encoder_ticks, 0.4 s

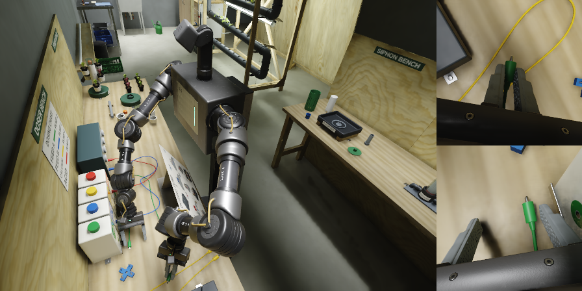R joints 61 -14 -116 47 -24 1 -107, 504 197 20, 11 57 -81, 98 -18 0, 78. L joints 79 57 -123 118 -61 -53 13, 424 452 118, 37 34 -87, 67 -74 0, 13. Torso joints 858. Base. Camera 479 797 1071, -41 -63 -66, -86 51 6
2745,1887,726,2585,1781,2060,835,78,2952,2692,653,3395,1350,1442,2192,13,858,0,0,2048

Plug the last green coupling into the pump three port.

2740,1881,724,2572,1783,2064,833,38,2952,2692,653,3395,1350,1442,2191,0,858,0,0,2048
